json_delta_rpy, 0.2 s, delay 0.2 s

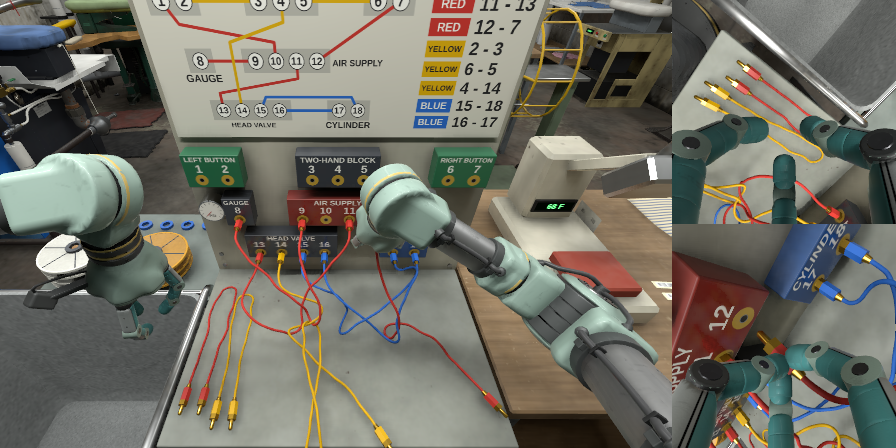R 592 -75 1092, 60 0 -80, -80 0 -60, 2, tips 0 -4 142, 11 3 145, -11 3 145. L 404 289 1100, 5 13 -99, 34 93 14, 27, tips 0 22 147, 18 -11 146, -18 -10 146. Base. Head 0 40. Camera 111 2 1532, 76 0 -65, 0 -100 0

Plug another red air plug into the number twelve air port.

{"right": {"position": {"x": 9.6, "y": -0.7, "z": -0.4}, "rotation": {"roll": 0.0, "pitch": -0.2, "yaw": 0.8}, "grip": 0.00}}
